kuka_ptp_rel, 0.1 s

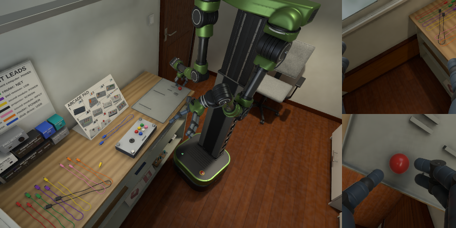R joints 102 -15 95 -36 -98 -65, -28 -442 66, 1 1 -100, 81 -59 1, 40, tips 0 -29 146, 12 28 146, -12 28 147. L joints 0 8 133 34 -98 69, 596 165 492, 85 5 -53, -16 -93 -34, 126, tips 0 75 145, 12 -75 147, -12 -74 146. Torso joints 795. Base. Camera 1052 555 1184, -49 -49 -72, -75 65 7

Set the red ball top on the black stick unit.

R: GRIP(39.4)
